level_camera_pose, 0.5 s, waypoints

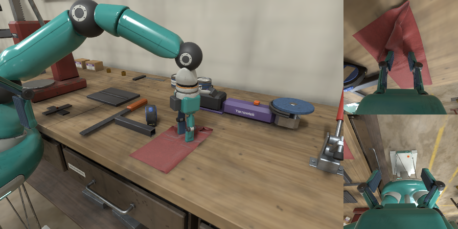R -235 141 215, 0 100 0, -56 0 -83, 96. L 40 329 555, -1 100 2, 44 3 -90, 38. Camera 346, 0 43 90, 100 1 0
R441535304500600500444500417096 L510582389499600502544503410038

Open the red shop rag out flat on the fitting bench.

L509582390502600497544497410028
